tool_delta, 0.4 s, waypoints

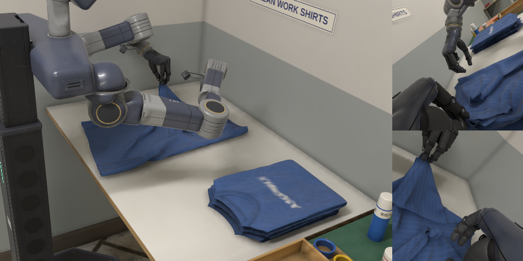R 84 772 1652, 0 99 11, -5 -11 99, 27, tips 15 26 125, 23 68 125, 6 68 126, -10 41 66, -22 39 60. L -85 753 1806, 31 93 -20, -79 36 49, 0, tips 15 -40 125, 25 -48 125, 6 -49 126, -10 -43 56, -22 -42 51. Base. Camera 1692, 3 47 88, 100 -7 0

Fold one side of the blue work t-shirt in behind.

R492450477497500504499t500500500i500500500m500501500r500500500l501500500 L516524525502501502500t506459477i491519491m497520486r499500500l501501501 B500500500
